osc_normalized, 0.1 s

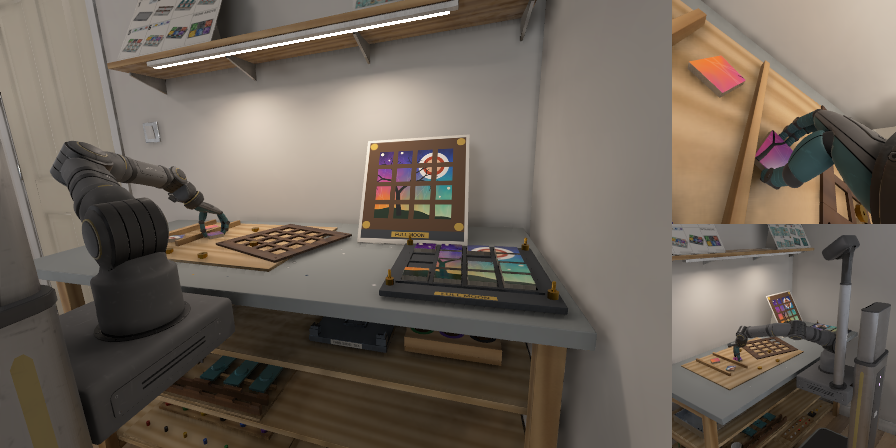R 547 258 23, 0 0 -100, 87 -50 0, 44, tips 13 10 104, 18 67 105, 4 67 105. Base. Camera -321 -523 273, 91 36 -22, 35 -93 -6

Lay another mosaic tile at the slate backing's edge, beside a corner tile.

[0.001, 0.000, 0.035, 0.000, 0.000, 0.000, 0.29, 0.000, 0.000, 0.000, 0.000, -0.008, -0.002, 0.000, -0.009, -0.002, 0.000, 0.000, 0.000]
